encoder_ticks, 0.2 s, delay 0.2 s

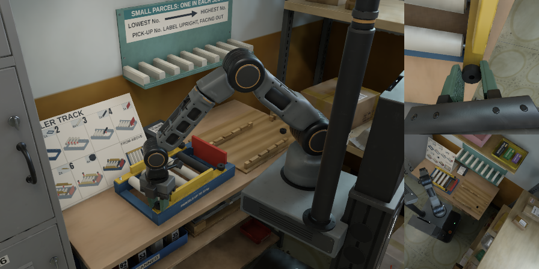R joints -49 41 99 0 40 125, 373 360 76, 0 0 -100, -97 -24 0, 29. Torso joints 484. Base. Camera -284 970 852, 54 -67 -51, -78 -63 1
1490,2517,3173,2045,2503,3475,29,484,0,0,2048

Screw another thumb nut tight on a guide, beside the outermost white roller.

1489,2518,3172,2045,2503,3482,43,484,0,0,2048
